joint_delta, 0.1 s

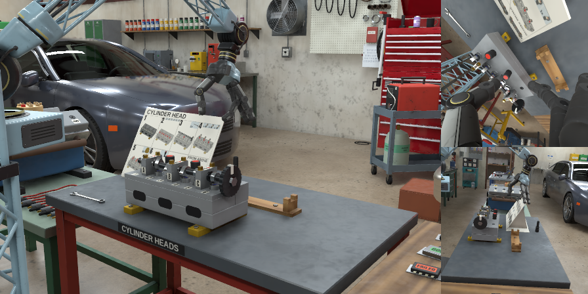R joints 47 44 26 84 -22 78 39, 622 -360 302, -35 9 -93, 53 -80 -28, 57, tips 0 -41 176, 30 123 158, 0 39 178, -30 124 158. Torso joints 610. Camera -809 -1011 524, 89 39 -21, 40 -92 0

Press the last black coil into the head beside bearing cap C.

R541549564411550514365501t500500500i500501498m500500499r500501499
